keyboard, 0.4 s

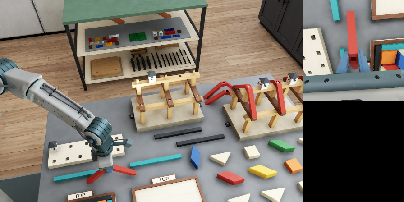R -190 868 486, 0 100 0, 19 0 -98, 19. Base. Camera 1816, -3 73 69, 100 4 0

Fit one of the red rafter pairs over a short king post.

> a24 r49 w42 x19
